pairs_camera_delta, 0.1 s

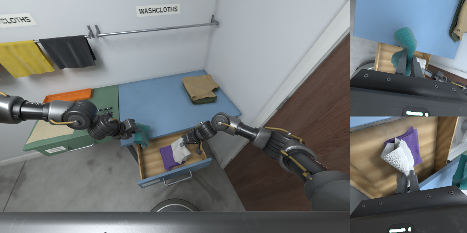R 46 168 754, -52 49 70, -83 -10 -55, 8. L -201 74 663, 32 17 93, 83 -52 -20, 13. Base. Head 0 50. Camera 1503, 0 -64 -77

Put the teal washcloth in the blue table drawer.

R: position x=+27 y=+1 z=+16 rotation rx=+1.7 ry=+4.8 rz=-3.6 grip=-4 | L: position x=+0 y=+0 z=+0 rotation rx=-0.1 ry=-0.1 rz=-0.2 grip=-7 | base forward=+0 left=+0 turn_left=+0.0 | head pan=+0.1 tilt=+0.0
